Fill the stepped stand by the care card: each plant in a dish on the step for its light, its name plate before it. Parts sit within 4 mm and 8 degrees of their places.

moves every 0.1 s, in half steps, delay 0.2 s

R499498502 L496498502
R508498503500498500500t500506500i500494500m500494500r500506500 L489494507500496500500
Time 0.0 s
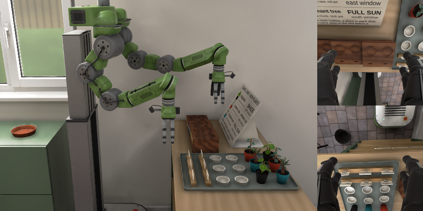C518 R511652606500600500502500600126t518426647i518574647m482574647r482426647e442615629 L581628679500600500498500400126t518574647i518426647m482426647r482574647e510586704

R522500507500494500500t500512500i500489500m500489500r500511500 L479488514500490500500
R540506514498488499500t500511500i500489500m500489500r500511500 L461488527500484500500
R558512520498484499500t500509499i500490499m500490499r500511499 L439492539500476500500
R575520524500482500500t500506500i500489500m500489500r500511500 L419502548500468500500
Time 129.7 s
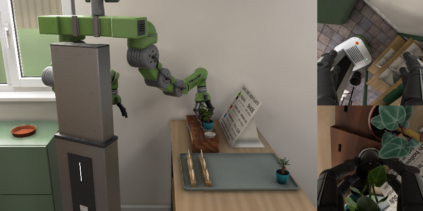C518 R570671720509597477594499533035t519475646i518526646m482528647r482473646e520611671 L432669713500600500582500557126t518574647i518426647m482426647r482574647e388626652

hold
R497500498t500507498i501491498m501487496r501513496
Rt500502499i500497499m500495499r500505499
Rt500499500i500501500m500501500r500499500
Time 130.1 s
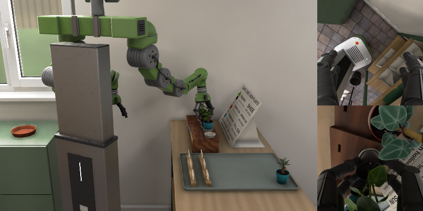C518 R570671720509597477594499533035t519475646i518526646m482528646r482473646e520611671 L432669713500600500582500557126t518574647i518426647m482426647r482574647e388626652

Rt500498500i500501500m500501500r500499500
Rt500498500i500501500m500501500r500498500
Rt500498500i500502500m500502500r500498500
Rt500494500i500506500m500505500r500494500
R498496499t500489501i500513501m500511500r500489501
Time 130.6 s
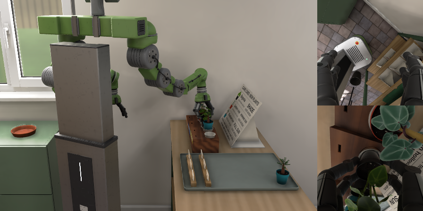C518 R570671720509597477594499533040t519472646i518528646m482530647r482470646e520611671 L432669713500600500582500557126t518574647i518426647m482426647r482574647e388626652

R496482502t500484501i500516501m500514500r500485501
R495462506r500489500
R493438512
R492420514
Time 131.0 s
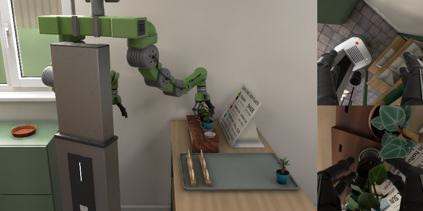C518 R569668721509597477594499533070t519457647i518543647m482543647r482457647e520611671 L432669713500600500582500557126t518574647i518426647m482426647r482574647e388626652

R493412512500498500500
R495412506500494500500
R502418484497490500500
R513424461497488500500
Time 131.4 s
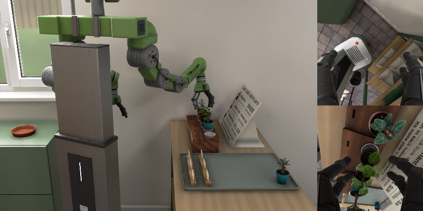C518 R569651724510597478594498535075t519455647i518545647m482545647r482455646e520605674 L432669713500600500582500557126t518574647i518426647m482426647r482574647e388626652

R526434434497488500500
R537442414497486500500
R542456401496484499500
R546468393496484499500
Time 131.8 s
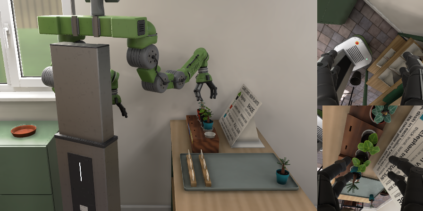C518 R573637712513597479590498544075t519455647i518545647m482545647r482455646e521599667 L432669713500600500582500557126t518574647i518426647m482426647r482574647e388626652

R548480390496484499500
R548488390496484499500
R548496390496484499500
R548500390496484499500
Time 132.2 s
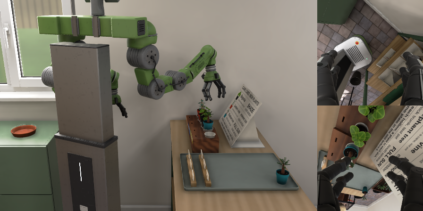C518 R583632691516596479584497554075t519455647i518545647m482545647r482455646e521599654 L432669713500600500582500557126t518574647i518426647m482426647r482574647e388626652

R547506389496484499500
R547510389496484499500
R545512391496484499500
R546514393496484499500
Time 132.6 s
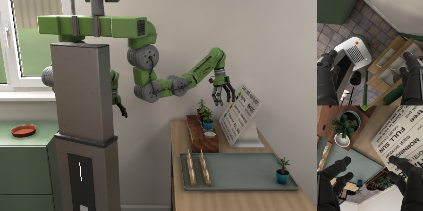C518 R593634668519596480577498564075t519455647i518545647m482545647r482455646e522604642 L432669713500600500582500557126t518574647i518426647m482426647r482574647e388626652

R543518394497484498500
R543520394497484498500
R541522393497482498500
R543524394497482498500
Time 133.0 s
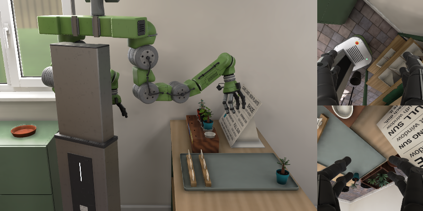C518 R603637646522596481569499572075t519455647i518545647m482545647r482455646e524609633 L432669713500600500582500557126t518574647i518426647m482426647r482574647e388626652

R540526394498484499500
R540526394500484497500
R540530394498484496500
R539530396498484496500
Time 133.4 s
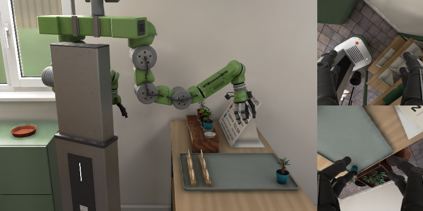C518 R612643624525595483559499580075t519455647i518545647m482545647r482455646e526613624 L432669713500600500582500557126t518574647i518426647m482426647r482574647e388626652

R536532396497484498500
R534532395498484496500
R534534395498484496500
R533534396498484496500
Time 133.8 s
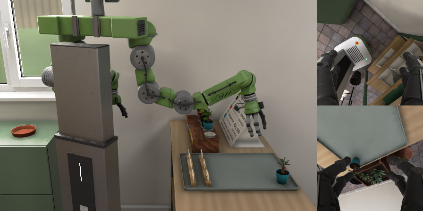C518 R620650603528595485549500587075t519455647i518545647m482545647r482455646e530615615 L432669713500600500582500557126t518574647i518426647m482426647r482574647e388626652

R530534407500486497500
R526532419500486497500
R519526434497490498500
R512520449497492498500
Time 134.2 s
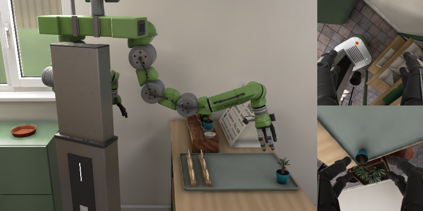C518 R627658583530595488540499592075t519455647i518545647m482545647r482455646e534615606 L432669712500600500582500557126t518574647i518426647m482426647r482574647e388626652

R508514468500494497500
R504510482
R499504492
hold
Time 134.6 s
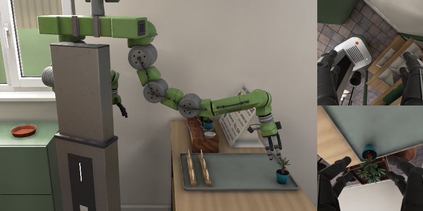C518 R629662575532594488536499593075t519455647i518545647m482545647r482455646e536614602 L432669712500600500582500557126t518574647i518426647m482426647r482574647e388626652

hold
R499498502
hold
hold
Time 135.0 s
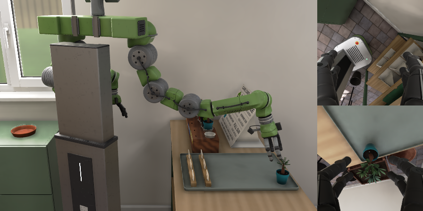C518 R629662575532594488536499593075t519455647i518545647m482545647r482455646e535615602 L432669713500600500582500557126t518574647i518426647m482426647r482574647e388626652

hold
R499498502
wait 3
R501512498500498500500
R508528496
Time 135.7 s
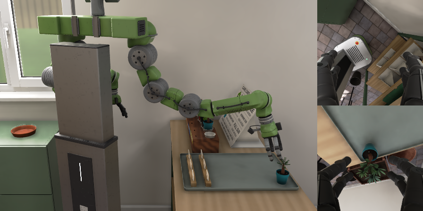C518 R629662575532594488536499593075t519455647i518545647m482545647r482455646e536615602 L432669713500600500582500557126t518574647i518426647m482426647r482574647e388626652

R515546494
R520558490
R522568492
R522566492498500499500
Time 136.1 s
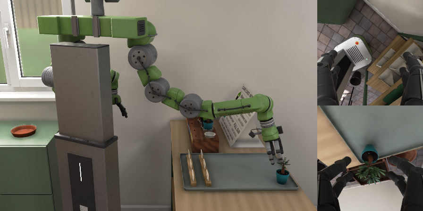C518 R631668574532594489535500594075t519455647i518545647m482545647r482455646e537615602 L432669713500600500582500557126t518574647i518426647m482426647r482574647e388626652

R518554494
R512542494
R507528495
R502516497
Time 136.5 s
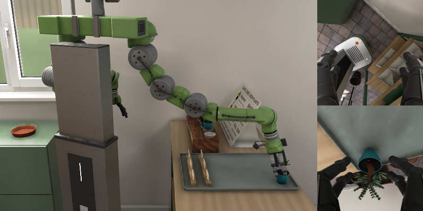C518 R636681573531594488535500594075t519455647i518545647m482545647r482455646e542613600 L432669712500600500582500557126t518574647i518426647m482426647r482574647e388626652

R501504498
hold
hold
hold
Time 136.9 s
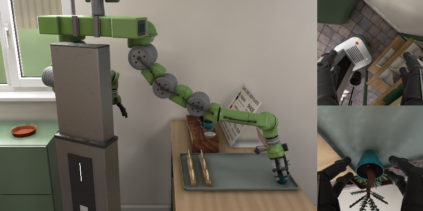C518 R638686572532594488535500594075t519455647i518545647m482545647r482455646e544612599 L432669713500600500582500557126t518574647i518426647m482426647r482574647e388626652

R497500500t500505500i500495500m500494500r500506500
Rt500511500i500489500m500489500r500511500
R497500500t500512500i500488500m500488500r500512500
R498498499t500512500i500488500m500488500r500512500
Rt500512500i500488500m500488500r500512500
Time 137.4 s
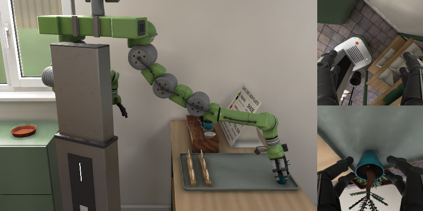C518 R638686572532594488535500594061t519462647i518539647m482539647r482461646e544612599 L432669713500600500582500557126t518574647i518426647m482426647r482574647e388626652

Rt500512500i500487500m500488500r500512500
Rt500513500i500487500m500488500r500512500
R497496500t500503499i500496499m500496499r500503499
R497484500t500507497i500489496m500489496r500509497
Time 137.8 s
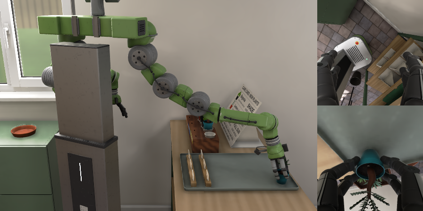C518 R638686572532594488535500594038t519474648i518528648m482529648r482473647e545611599 L432669713500600500582500557126t518574647i518426647m482426647r482574647e388626652

R496470502500496500500t499511495i500482493m500482493r500515494
R492452507500488500500t499513495m500482494r500517494
R483442512500478500500
R471436528500468500500t500512496
